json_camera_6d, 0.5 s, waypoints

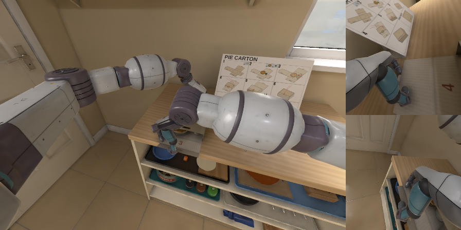R -26 129 551, 6 87 48, -49 -40 77, 32, tips 24 22 135, 24 94 137, 8 55 93. L 134 -62 797, -8 77 63, -96 11 -25, 32, tips 24 -22 136, 24 -94 137, 8 -55 93. Base. Head 25 38. Camera 452, 0 -78 -62
{"right": {"position": [-0.026, 0.129, 0.551], "rotation": [-0.867, 0.282, -0.410, -0.495, -0.396, 0.773], "gripper": 0.032, "thumb": [0.024, 0.022, 0.135], "index": [0.024, 0.094, 0.137], "middle": [0.008, 0.055, 0.093]}, "left": {"position": [0.134, -0.062, 0.797], "rotation": [0.261, 0.627, -0.734, -0.962, 0.107, -0.251], "gripper": 0.032, "thumb": [0.024, -0.022, 0.136], "index": [0.024, -0.094, 0.137], "middle": [0.008, -0.055, 0.093]}, "base": [0.000, 0.000, 0.000], "head": [0.436, 0.671]}

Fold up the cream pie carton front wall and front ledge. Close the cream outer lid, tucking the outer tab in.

{"right": {"position": [-0.026, 0.131, 0.552], "rotation": [-0.868, 0.281, -0.410, -0.494, -0.391, 0.777], "gripper": 0.033, "thumb": [0.023, 0.023, 0.135], "index": [0.023, 0.097, 0.139], "middle": [0.009, 0.054, 0.093]}, "left": {"position": [0.133, -0.059, 0.798], "rotation": [0.259, 0.627, -0.734, -0.963, 0.111, -0.245], "gripper": 0.031, "thumb": [0.024, -0.023, 0.135], "index": [0.024, -0.093, 0.138], "middle": [0.008, -0.054, 0.093]}, "base": [0.000, 0.000, 0.000], "head": [0.433, 0.671]}
